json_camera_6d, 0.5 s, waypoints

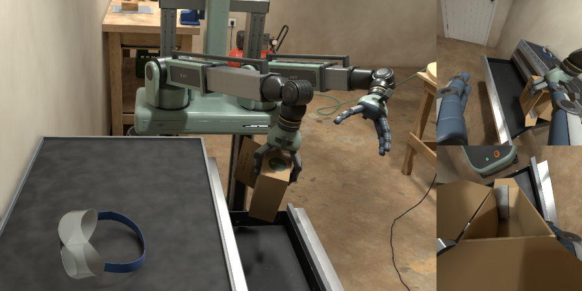R 154 79 1266, -18 86 47, 97 24 -7, 69, tips 0 -45 145, 12 41 147, -12 41 147. L 391 -30 1256, -46 68 -57, -84 -53 4, 126, tips 0 75 145, 12 -74 147, -12 -74 147. Camera 1575, 7 -89 -46
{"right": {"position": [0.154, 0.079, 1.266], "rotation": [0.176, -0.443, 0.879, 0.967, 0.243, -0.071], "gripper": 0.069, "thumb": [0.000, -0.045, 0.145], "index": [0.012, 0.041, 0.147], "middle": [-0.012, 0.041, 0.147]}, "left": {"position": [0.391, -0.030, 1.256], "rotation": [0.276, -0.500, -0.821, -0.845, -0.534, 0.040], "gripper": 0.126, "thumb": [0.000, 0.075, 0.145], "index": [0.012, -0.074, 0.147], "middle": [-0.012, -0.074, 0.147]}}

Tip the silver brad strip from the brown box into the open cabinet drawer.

{"right": {"position": [0.177, 0.054, 1.267], "rotation": [-0.230, -0.472, 0.851, 0.910, 0.205, 0.360], "gripper": 0.054, "thumb": [0.000, -0.030, 0.144], "index": [0.012, 0.028, 0.145], "middle": [-0.012, 0.028, 0.145]}, "left": {"position": [0.391, -0.030, 1.257], "rotation": [0.276, -0.500, -0.821, -0.845, -0.533, 0.041], "gripper": 0.126, "thumb": [0.000, 0.075, 0.145], "index": [0.012, -0.074, 0.147], "middle": [-0.012, -0.074, 0.147]}}
